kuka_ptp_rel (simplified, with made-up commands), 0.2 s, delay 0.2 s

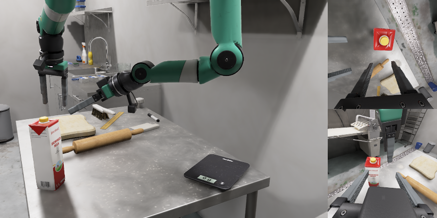R joints -18 -14 101 0 -26 0, 387 -72 266, 83 27 -48, 31 -95 0, 80. L joints -28 65 2 0 -54 -32, 486 -58 275, 21 -11 -97, 85 51 12, 53. Torso joints 594. Base. Camera -295 559 510, 49 -83 -27, -86 -51 0

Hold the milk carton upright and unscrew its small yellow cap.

R: PTP_REL {A1 0.11, A2 0.01, A3 0.01, A4 0.22, A5 -0.02, A6 -0.27}
L: PTP_REL {A1 -0.02, A2 -0.18, A3 0.46, A4 0.00, A5 -0.27, A6 0.02}
SET_base({forward 0.3, left 3.1, turn_left 0.75})
